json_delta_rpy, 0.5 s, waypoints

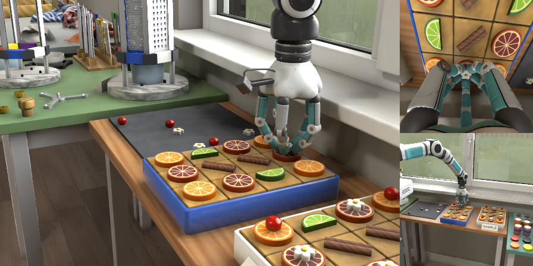R 689 -253 74, 0 0 -100, 75 66 0, 19, tips 0 -18 146, 16 -6 146, 10 13 146, -11 14 146, -17 -6 146. Base. Camera 211 -940 400, 38 85 -35, 91 -41 -1

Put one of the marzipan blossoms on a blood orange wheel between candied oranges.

{"arm": {"position": {"x": -0.2, "y": 1.0, "z": -3.2}, "rotation": {"roll": 0.1, "pitch": 0.1, "yaw": 0.0}, "grip": 0.14, "thumb": {"thumb_x": 0.0, "thumb_y": -1.9, "thumb_z": 0.1}, "index": {"index_x": 2.0, "index_y": -0.4, "index_z": 0.2}, "middle": {"middle_x": 1.0, "middle_y": 1.8, "middle_z": 0.3}, "ring": {"ring_x": -0.9, "ring_y": 0.7, "ring_z": 0.0}, "little": {"little_x": -2.0, "little_y": -0.3, "little_z": 0.1}}, "base": {"forward": 0.0, "left": 0.2, "turn_left": 0.0}}
